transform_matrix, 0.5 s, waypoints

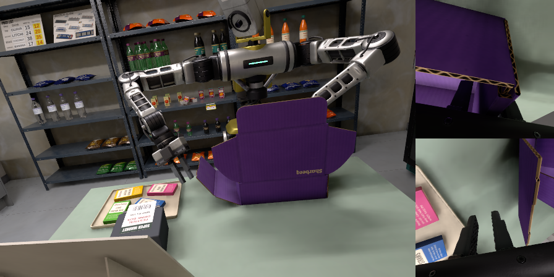R 420 -321 69, 38 38 -85, 8 90 43, 22. L 454 86 26, 44 -1 -90, 9 100 3, 32. Base. Camera 1125 -210 457, -93 -3 -35, 2 99 -15
right matrix: -0.924 0.076 0.375 0.420 0.227 0.898 0.377 -0.321 -0.308 0.434 -0.847 0.069; gripper: 0.022
left matrix: -0.891 0.087 0.445 0.454 0.092 0.996 -0.011 0.086 -0.444 0.031 -0.896 0.026; gripper: 0.032
base: 0.000 0.000 0.000

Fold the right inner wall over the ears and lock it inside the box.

right matrix: -0.924 0.076 0.375 0.420 0.227 0.898 0.377 -0.321 -0.308 0.433 -0.847 0.068
left matrix: -0.882 0.087 0.463 0.455 0.078 0.996 -0.038 0.085 -0.464 0.003 -0.886 0.031
